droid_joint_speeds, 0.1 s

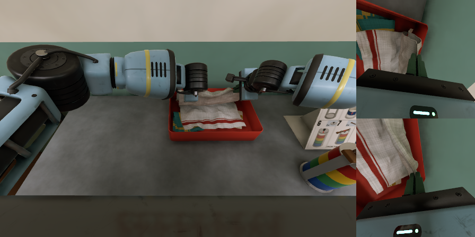R joints 114 48 -106 100 -127 54 -25, 634 -256 163, 64 3 -77, 77 4 64, 3. L joints 114 2 -105 78 -126 71 0, 622 -41 168, 65 3 -76, 76 3 65, 2. Torso joints 453. Base. Head 0 52. Camera 161 0 561, 62 0 -79, 0 -100 0

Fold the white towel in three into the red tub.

[-0.05, 0.02, -0.02, 0.06, 0.03, 0.05, 0.03, 0.95, -0.08, 0.05, 0.01, 0.14, 0.03, -0.01, 0.04, 1.00, 0.000, 0.000, 0.000, 0.00, 0.00, 0.00]
